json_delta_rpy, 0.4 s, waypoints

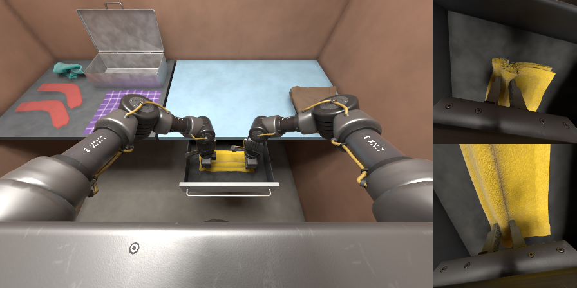R 477 -162 748, -1 0 -100, 100 0 -1, 23. L 479 47 748, 0 0 -100, 100 -1 0, 18. Base. Head 0 57. Camera 119 0 1506, 54 0 -84, 0 -100 0

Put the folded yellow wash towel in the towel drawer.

{"right": {"position": {"x": -6.7, "y": -0.9, "z": -3.1}, "rotation": {"roll": -0.1, "pitch": 0.0, "yaw": 0.0}, "grip": 0.30}, "left": {"position": {"x": -6.8, "y": 1.2, "z": -2.0}, "rotation": {"roll": 0.0, "pitch": 0.0, "yaw": 0.4}, "grip": 0.30}, "base": {"forward": 0.2, "left": 0.0, "turn_left": 0.0}}
